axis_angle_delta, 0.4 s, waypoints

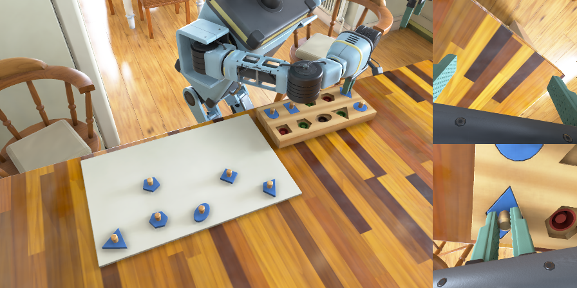R 421 120 55, -1 -1 -100, -5 -100 1, 15. L 463 400 245, 0 0 -100, 0 100 0, 110. Base. Camera 748 -935 853, -46 49 -74, 73 68 0

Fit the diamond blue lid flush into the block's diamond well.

right position: 0.0 0.0 -0.1; rotation: -0.81 -0.59 -0.06 0.1; gripper: 2.8
left position: 0.0 0.0 0.0
base: 0.0 0.0 0.0
